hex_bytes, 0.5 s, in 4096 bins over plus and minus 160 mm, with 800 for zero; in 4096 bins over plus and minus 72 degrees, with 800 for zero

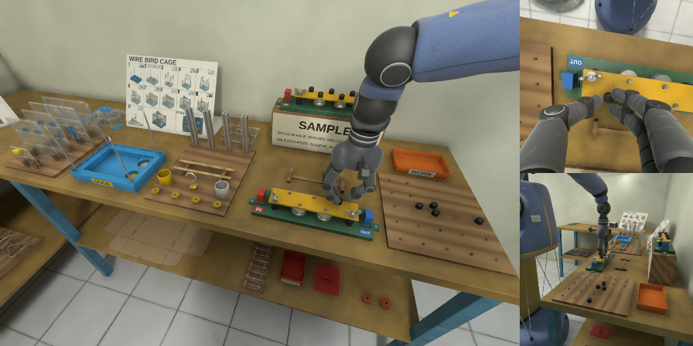R 223 470 434, -1 100 0, -98 -1 19, 12, tips 0 -19 177, 15 17 178, -15 14 178. Camera 544, 0 67 74, 100 0 0

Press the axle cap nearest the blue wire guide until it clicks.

80B9307FA800800800E5780080080080080080080081D7FF
